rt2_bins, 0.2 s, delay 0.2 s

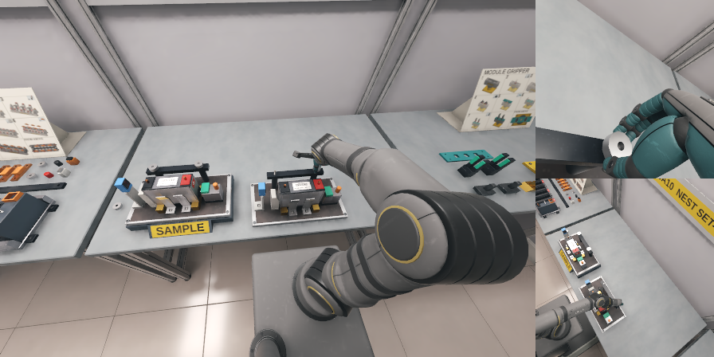R 437 -77 121, 0 2 -100, 85 -53 -1, 22, tips 10 21 104, 17 55 106, 4 55 105. Base. Head -6 53. Camera 13 151 633, 60 -6 -79, -10 -100 0

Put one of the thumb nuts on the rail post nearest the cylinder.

0 127 127 129 127 129 44 234 128 128 128 128 128 128 128 128 128 128 128 128 128 128
